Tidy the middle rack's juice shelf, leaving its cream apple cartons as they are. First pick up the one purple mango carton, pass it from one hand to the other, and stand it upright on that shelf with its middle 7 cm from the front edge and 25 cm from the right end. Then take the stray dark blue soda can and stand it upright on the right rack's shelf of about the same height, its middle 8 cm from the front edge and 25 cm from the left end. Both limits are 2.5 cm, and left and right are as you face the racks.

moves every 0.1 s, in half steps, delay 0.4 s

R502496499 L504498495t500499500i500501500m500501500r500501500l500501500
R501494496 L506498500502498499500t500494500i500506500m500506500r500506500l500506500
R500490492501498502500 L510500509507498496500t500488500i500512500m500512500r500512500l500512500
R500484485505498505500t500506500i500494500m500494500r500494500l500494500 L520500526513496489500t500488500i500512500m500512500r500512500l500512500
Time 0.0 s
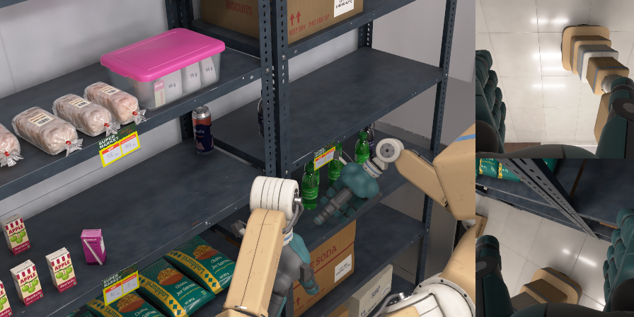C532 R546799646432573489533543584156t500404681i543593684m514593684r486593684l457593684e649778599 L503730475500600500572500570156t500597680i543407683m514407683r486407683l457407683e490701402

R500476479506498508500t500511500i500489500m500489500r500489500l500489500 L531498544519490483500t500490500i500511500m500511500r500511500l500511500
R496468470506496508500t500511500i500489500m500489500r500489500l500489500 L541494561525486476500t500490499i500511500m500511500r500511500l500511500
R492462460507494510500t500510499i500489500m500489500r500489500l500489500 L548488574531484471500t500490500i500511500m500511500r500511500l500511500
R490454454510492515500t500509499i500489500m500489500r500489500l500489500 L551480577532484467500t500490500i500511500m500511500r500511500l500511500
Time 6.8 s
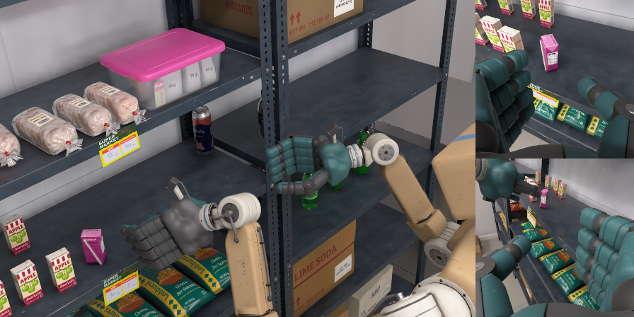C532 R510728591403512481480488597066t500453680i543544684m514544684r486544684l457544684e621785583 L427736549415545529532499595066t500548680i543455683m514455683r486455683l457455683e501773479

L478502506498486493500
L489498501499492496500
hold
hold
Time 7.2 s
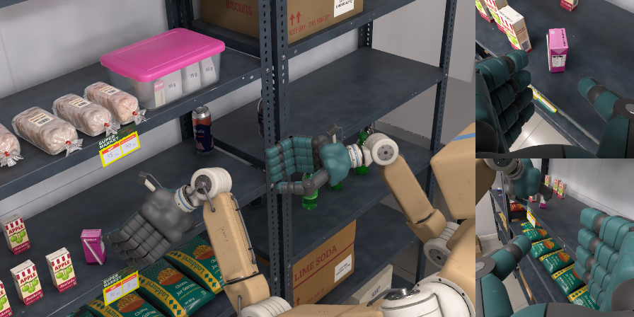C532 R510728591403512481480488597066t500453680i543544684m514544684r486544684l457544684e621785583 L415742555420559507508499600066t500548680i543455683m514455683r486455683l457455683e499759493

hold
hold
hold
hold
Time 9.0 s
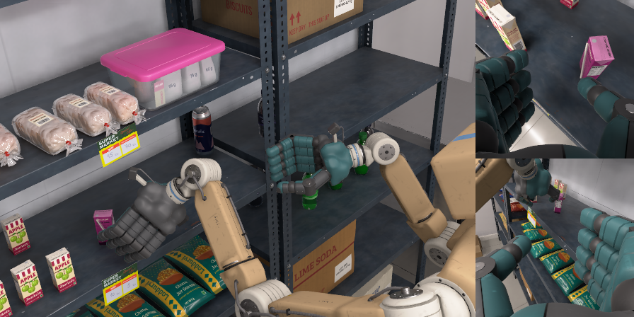C532 R510727591403512481480488597066t500453680i543544684m514544684r486544684l457544684e621785584 L411743560422563505507501600066t500547680i543455683m514455683r486455683l457455683e498751499

L479502531501508498500
L467500520
L459498511500502500500t500497500i500502500m500502500r500502500l500502500
L461496506t500492500i500508500m500508500r500508500l500508500
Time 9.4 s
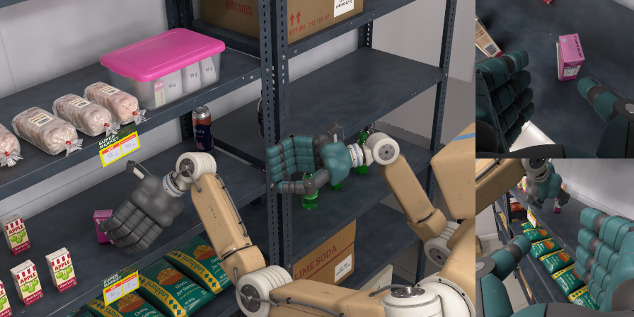C532 R510727591403512481480488597066t500453680i543544684m514544684r486544684l457544684e621785584 L410746571425566510514500599066t500547680i543455683m514455683r486455683l457455683e499745504

L470496502t500488500i500512500m500512500r500512500l500512500
L482496499t500488500i500512500m500512500r500512500l500512500
L490494497t500488500i500512500m500512500r500512500l500512500
Lt500488500i500512500m500502500r500512500l500512500
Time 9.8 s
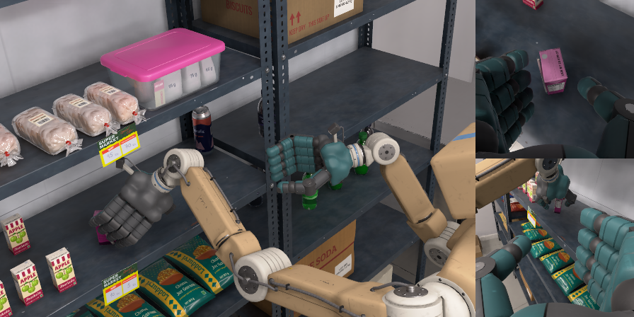C532 R510727591403512481480488597066t500453680i543544684m514544684r486544684l457544684e621785584 L402747577427567512517501599066t500547680i543456683m514456683r486456683l457456683e498734507

L504496493t500499500i500499500r500499500l500499500
Lt500494498i500501499m500501499r500501499l500501499
Lt500485494i500506498m500506498r500506498l500506498
Lt500474490i500512497m500512497r500512497l500512497
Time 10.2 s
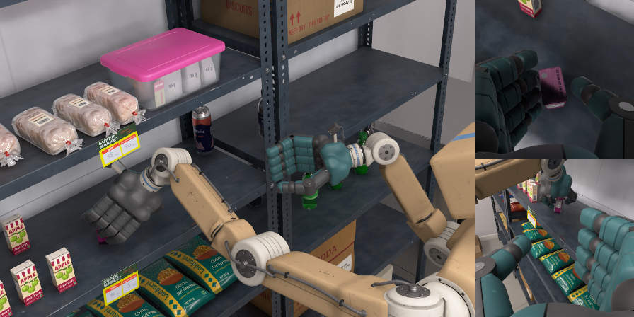C532 R510727591403512481480488597066t500453680i543544684m514544684r486544684l457544684e621785584 L396747579427567512517501599041t500536680i543469683m514469683r486469683l457469683e498726509

Lt500476490m500511497r500511497
R500498500 L508492492t500476491i500511497m500512497r500512497l500511497
R498498501 L510490493
R498498501 L519486491501500502500t500477492
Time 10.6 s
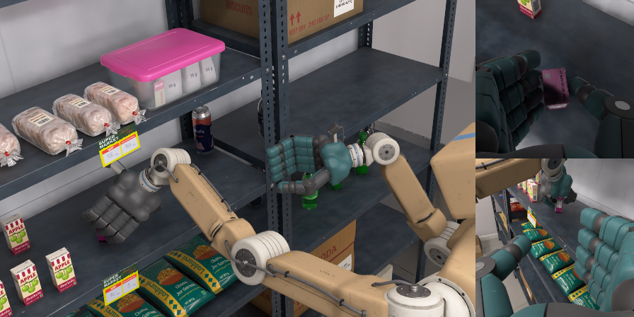C532 R510727591403512481480488597066t500453680i543544684m514544684r486544684l457544684e621785584 L396747579427567512517501598031t500529679i543472683m514472683r486472683l457472683e498726509

R498498501500502500500 L530482488503502505500i500511497l500511497
R498496501 L544482483502502507500
R498496499 L558482479502504507500
R500496500 L570484472502512507500
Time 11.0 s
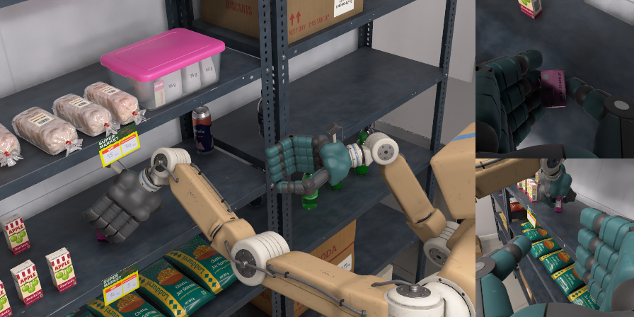C532 R510727591403512481480488597066t500453680i543544684m514544684r486544684l457544684e621785584 L396747578427567512517501598027t500526678i543474683m514474683r486474683l457474683e497726508

L575484463501518504500
L578486453499524502500
L579484447499530502500
L582486452500534500500
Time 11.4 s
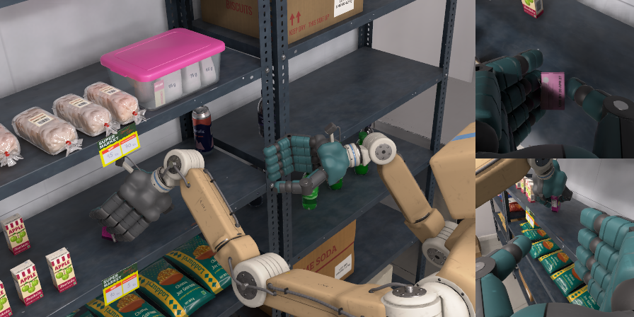C532 R508728592402512482480488597066t500453680i543544684m514544684r486544684l457544684e620785583 L404743575424564515519500598026t500526678i543474683m514474683r486474683l457474683e498741504

L581484462501534498500
L583484484501536496500
L584482505501536496500
R504498501 L583482521501538496500
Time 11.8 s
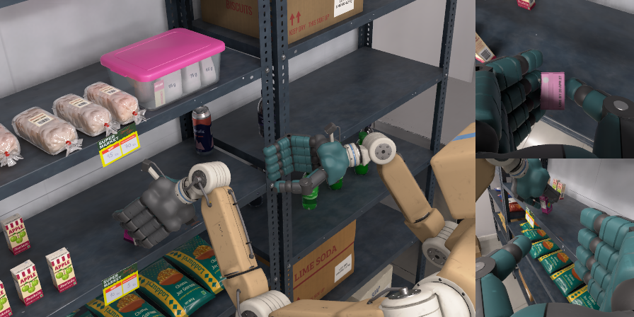C532 R508728592402512482480488597066t500453680i543544684m514544684r486544684l457544684e620785583 L421741567426561529537500593026t500526678i543474683m514474683r486474683l457474683e498758493

L585480532504538495500
L585480536505538495500
L585480536505538495500
L585480536505540495500
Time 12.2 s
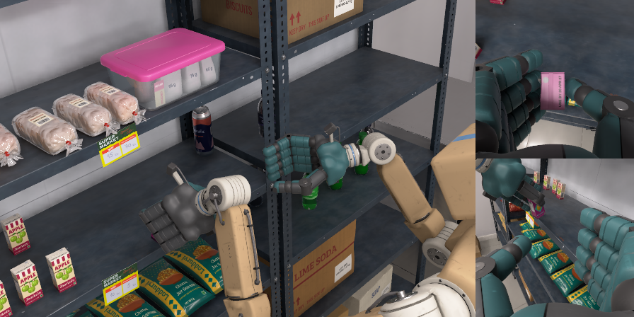C532 R508728592402512482480488597066t500453680i543544684m514544684r486544684l457544684e619785583 L438738563437560548560498580026t500526678i543474683m514474683r486474683l457474683e496764483

L585480536505540495500
L585480536505540497500
L583480538505538497500
L576480534505536495500
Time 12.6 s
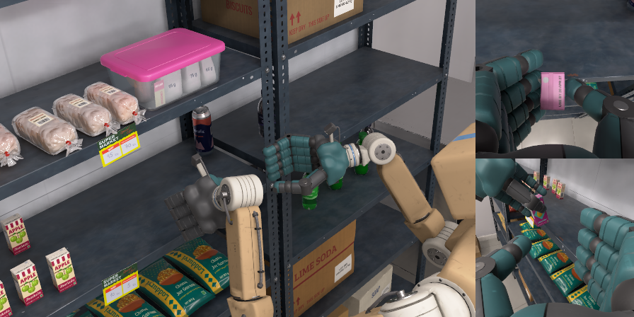C532 R508728592402512482480488597066t500453680i543544684m514544684r486544684l457544684e619785583 L456735570454560565579494561026t500526678i543474683m514474683r486474683l457474683e496765483

L569482530505532495500
L550486522503524497500
L534490514502516499500t500479492m500512496r500512496
L517492505
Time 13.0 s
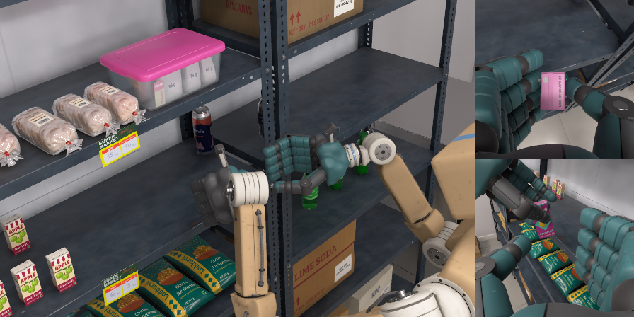C532 R508728592402512482480488597066t500453680i543544684m514544684r486544684l457544684e619785583 L474732578475558578593491537026t500526678i543474683m514474683r486474683l457474683e498764485

L508494500
hold
hold
hold
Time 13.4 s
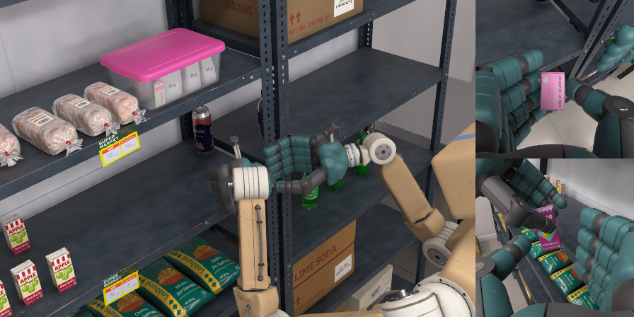C532 R508728592402512482480488597066t500453680i543544684m514544684r486544684l457544684e619785583 L485729584490556582597488519026t500526678i543474683m514474683r486474683l457474683e499763488

R502504499e498504501 L502502499e499504502
R502516499e498518501 L503516497e499518502
R502532499e496534499 L503532497e501534502
R502544499e499542496 L502544499e504544501
R502546499e500544494 L502546499e504546501
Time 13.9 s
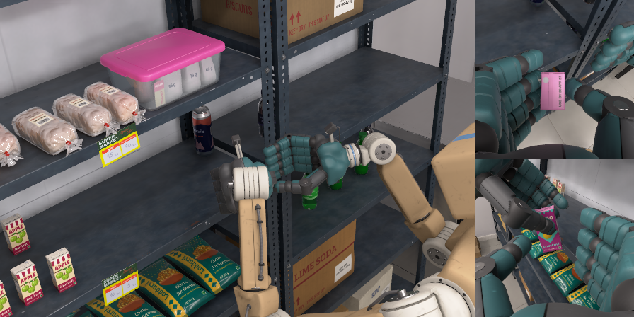C532 R508728592402512482480488597066t500453680i543544684m514544684r486544684l457544684e619785583 L486729584491556582598488518026t500526678i543474683m514474683r486474683l457474683e499763489

R503540497e497540497 L502540499e501542502
R503534497e495538503 L503534497e499536504
R503536497e495538503 L503534497e499536504
R502538499e498540501 L502538499e499538504
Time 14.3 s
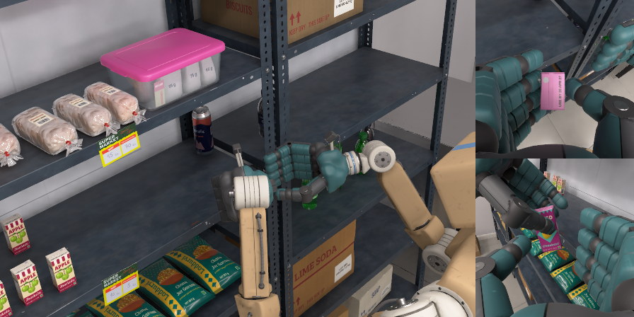C532 R508735592402512482481488597066t500453680i543544684m514544684r486544684l457544684e620792583 L486736584491556582598488518026t500526678i543474683m514474683r486474683l457474683e499770488

R502538499e498538501 L502536499e499538504
R502534499e497536503 L502534499e499536504
R502526499e493530509 L503524497e494528507
Re493518510 L503510497e496516505
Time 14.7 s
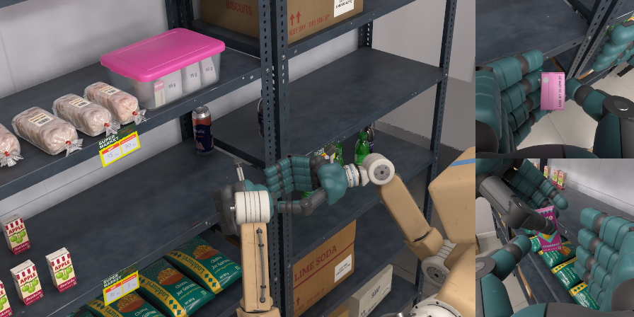C532 R508744592402512482481488597066t500453680i543544684m514544684r486544684l457544684e620801582 L486746584491556582598488518026t500526678i543474683m514474683r486474683l457474683e499780488

R503498497
hold
Lt500480493
hold
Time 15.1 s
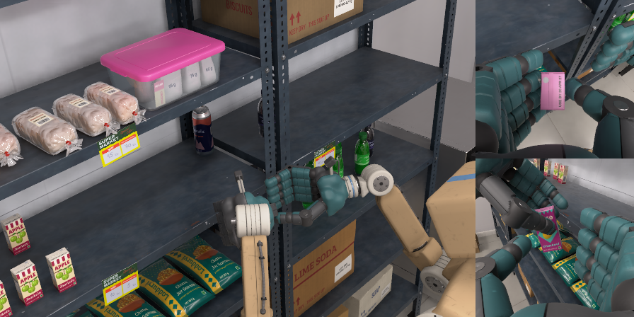C532 R508752592402512482481488597066t500453680i543544684m514544684r486544684l457544684e620809583 L486754584491556582598488518026t500526678i543474683m514474683r486474683l457474683e499788488

hold
R497498495504500501500
R491496489508500502500
R479494478516500502500
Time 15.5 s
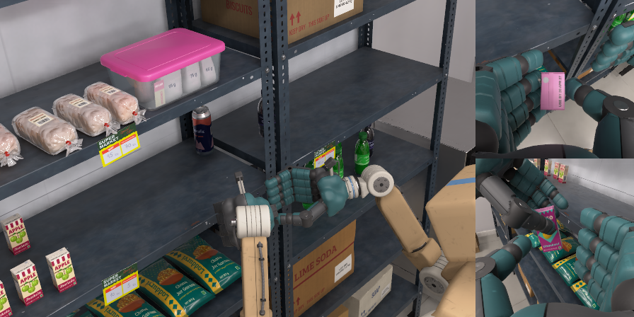C532 R509752592402512482480488597066t500453680i543544684m514544684r486544684l457544684e619810583 L486754584491556582598488518026t500526678i543474683m514474683r486474683l457474683e498788489

R469492470523500500500
R457494467523500500500
R450496469520500502500t500502500i500498500m500498500r500498500l500498500
R453500476514500502500t500507500i500493500m500493500r500493500l500493500
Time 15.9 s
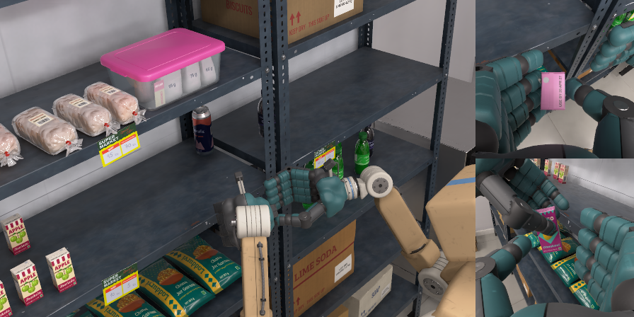C532 R507753591402512482480485597066t500453680i543544684m514544684r486544684l457544684e618810582 L486754584491556582598488518026t500526678i543474683m514474683r486474683l457475683e498788489

R458500486508500500500t500512500i500488500m500488500r500488500l500488500
R471500492t500512500i500488500m500488500r500488500l500488500
R485500496t500502500i500499500m500499500r500499500l500499500
R494498498t500511498i500496499m500496499r500496499l500496499
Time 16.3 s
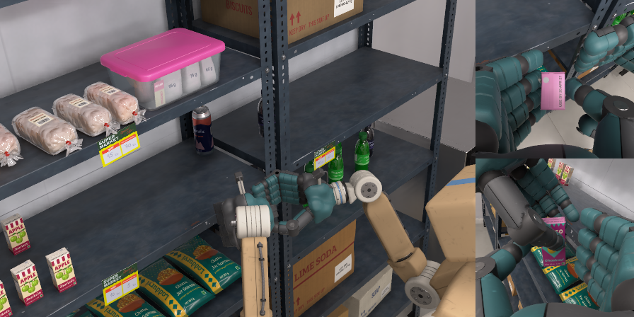C532 R498752585402514484481469593065t500453680i543544684m514544684r486544684l457544684e606810572 L486754584491556582598488518026t500526678i543474683m514474683r486474683l457475683e499788489

Rt500519494i500493498m500493498r500493498l500493498
R504496499t500530490i500486497m500486497r500486497l500486497
Rt500525491m500488497r500488497l500488497
Ri500488497m500488497r500488497l500488497
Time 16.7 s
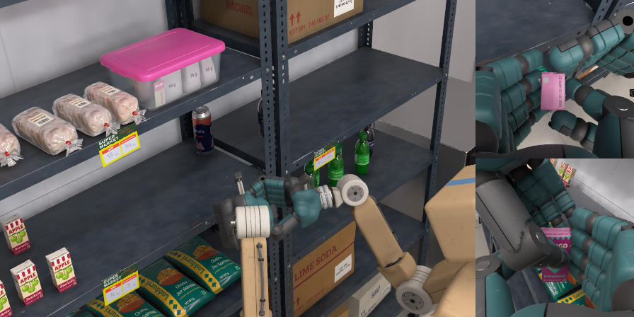C532 R490753583402514485480465592045t500462681i543533684m514533684r486533684l457533684e600808567 L485754584491556582598488518026t500526678i543474683m514474683r486474683l457475683e498788489

Rt500522493i500489498
Rt500520494i500490498m500490498r500490498l500490498 Lt500487496i500506498m500507497r500507497l500506498
Rt500519494 Lt500498500i500501500m500501500r500501500l500501500
Ri500491498 Lt500501500i500499500m500499500r500499500l500499500
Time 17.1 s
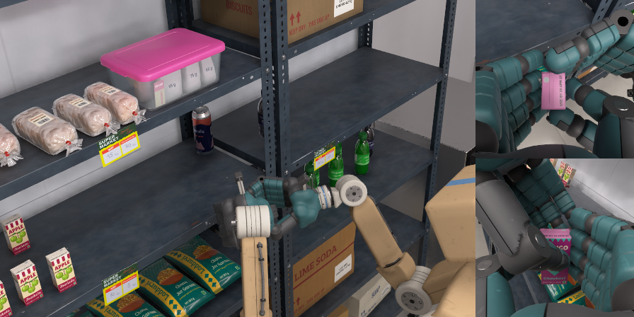C532 R490753583402514485481465592038t500468679i543531683m514531683r486531683l457531683e599808566 L486754584491556582598488519026t500526678i543475683m514475683r486475683l457475683e498788489

Rt500518495m500491498r500491498l500491498 Lt500501500i500498500m500498500r500498500l500498500
Rt500517495 Lt500501500i500498500m500498500r500498500l500498500
Rt500516495i500492498 Lt500502500i500498500m500497500r500497500l500498500
Lt500506500i500495500m500495500r500495500l500495500
Rt500516496 Lt500508500m500495500r500495500
Lt500507501i500496500l500496500
Lt500504501
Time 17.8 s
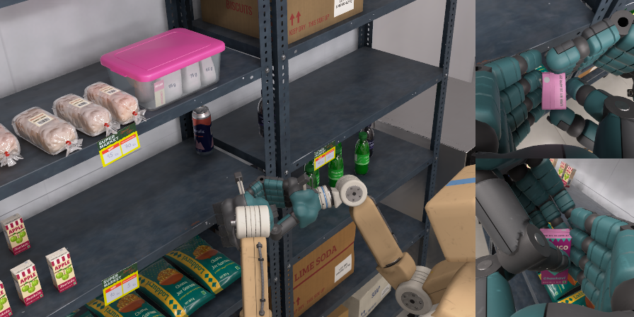C532 R490753583402514485481466592038t500467679i543531683m514531683r486531683l457531683e599808567 L485754584491556582598488518031t500529679i543472683m514472683r486472683l457472683e498788489

L505494497t500505501i500495500m500495500r500495500l500495500
Rt500516496m500492498r500492498l500492498 L505490491t500510500i500490500m500490500r500490500l500490500
Rt500515496r500493498l500493498 L503484480t500510500i500490500m500490500r500490500l500490500
Ri500493498m500493498 L501474465
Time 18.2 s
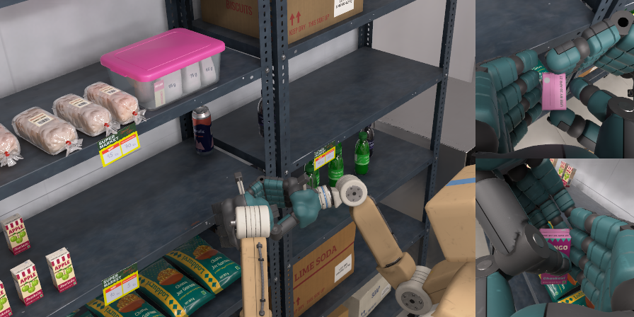C532 R490753583402514485481466592038t500467679i543531683m514531683r486531683l457531683e599808567 L485754584491556582598488518042t500535680i543467683m514467683r486467683l457467683e498788488

R503494503498502501500 L495466453504502501500
R502488509493506502500 L478460444509504505500
R500482516487510503500 L460458443515506506500
R497476526482514503500 L441458444521508508500
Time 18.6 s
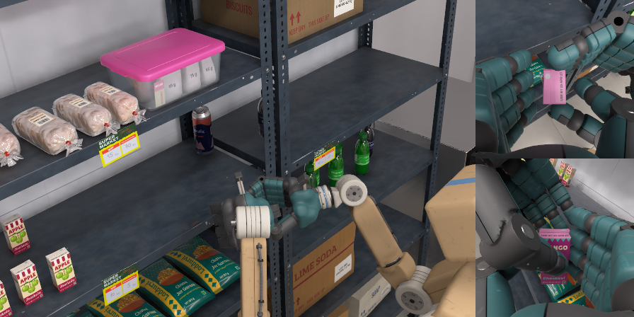C532 R490753583402514485481466592038t500467679i543531683m514531683r486531683l457531683e599808567 L485752581491556582598488519059t500543680i543458683m514458683r486458683l457458683e497787487

R495472534478518504500 L425460448526510509500
R496468538476522506500 L416462452530510511500
R496468543474522505500 L417462454532510511500
R493470546476522506500 L426464459530508512500
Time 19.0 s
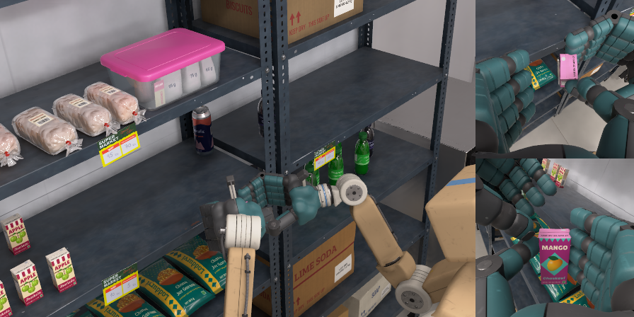C532 R489751586401512489486472595038t500467679i543531683m514531683r486531683l457531683e599808567 L479744569492549587598490515064t500546680i543456683m514456683r486456683l457456683e486781469

R490476549481524507500 L439470466524504509500
R487484553488524507500 L456478477517502505500
R484490556494522507500 L475486485512502503500
R481494561498522508500 L491492493
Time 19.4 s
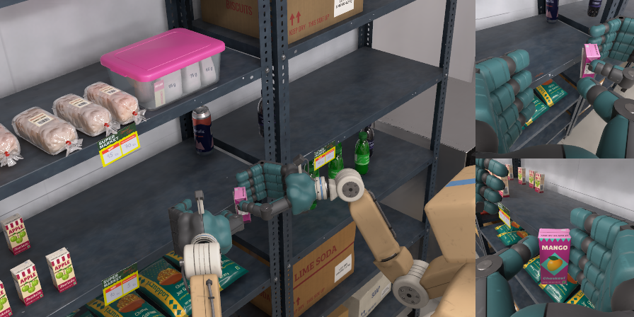C532 R487744595400508502501491600038t500467679i543531683m514531683r486531683l457531683e598805570 L460735559495529596600496506064t500546680i543456683m514456683r486456683l457456683e481772438

R481500561500522506500
R483500553502520507500
R487498540503516505500
R493498525501512504500
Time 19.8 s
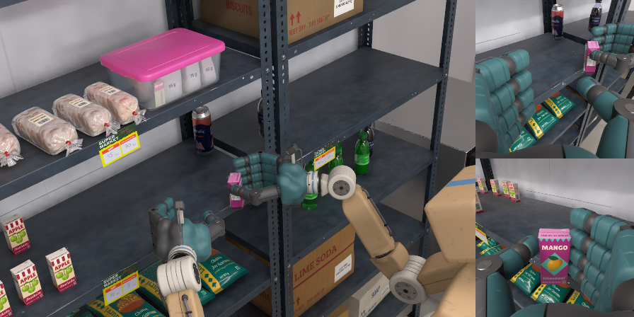C532 R483742607402505517517500599038t500467679i543531683m514531683r486531683l457531683e596803571 L451731554497518598600500504064t500546680i543456683m514456683r486456683l457456683e482769428

R498496514501508502500
hold
R504496501
hold
